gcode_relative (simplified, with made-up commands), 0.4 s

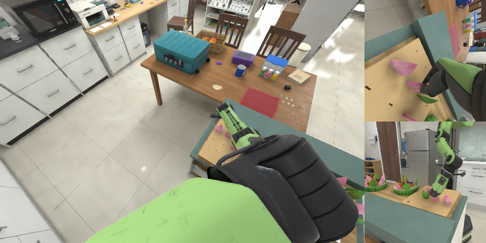R 328 -526 96, -65 4 -76, 42 -81 -41, 0, tips 15 37 124, 16 56 126, 7 43 74, -10 40 66. Base. Head -28 58. Camera 111 -33 897, 47 -25 -85, -47 -88 0

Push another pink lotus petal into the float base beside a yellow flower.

G91 G1 X0.9 Y1.0 Z11.4 A-0.6 B0.6 C0.0 S0.0
M100 (thumb) 0.9 7.1 -2.6
M100 (index) 1.3 -6.2 -2.9
M100 (middle) 0.1 -0.1 -4.5
M100 (ring) 0.0 0.1 -4.2
